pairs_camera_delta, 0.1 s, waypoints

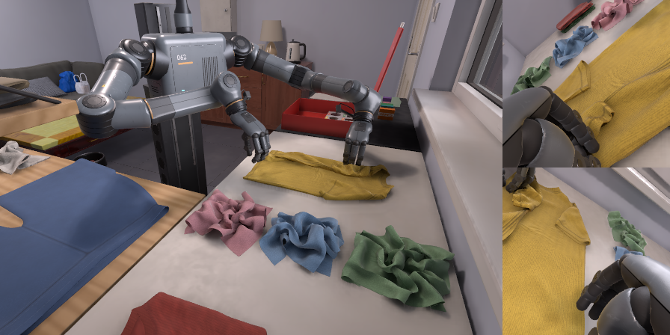R 13 -42 848, 0 88 47, 74 32 -60, 29, tips 16 24 123, 26 69 125, 6 69 124, -15 70 121. L 329 -21 923, -5 92 39, 39 -35 85, 3, tips 17 -37 123, 24 -56 125, 6 -56 124, -14 -57 121. Base. Camera 1199, 0 -88 -47

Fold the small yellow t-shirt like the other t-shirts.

R: position x=+0 y=+0 z=+0 rotation rx=+0.1 ry=-0.5 rz=-0.4 grip=+1 thumb thumb_x=+0 thumb_y=+0 thumb_z=+0 index index_x=+0 index_y=+0 index_z=+0 middle middle_x=+0 middle_y=-2 middle_z=+0 ring ring_x=+0 ring_y=-1 ring_z=+1 | L: position x=+0 y=+2 z=+1 rotation rx=+0.1 ry=-0.1 rz=+0.1 grip=+1 thumb thumb_x=+0 thumb_y=+0 thumb_z=+0 index index_x=+0 index_y=-1 index_z=+0 middle middle_x=+0 middle_y=+0 middle_z=+0 ring ring_x=+0 ring_y=+0 ring_z=+0 | base forward=+0 left=+0 turn_left=+0.0
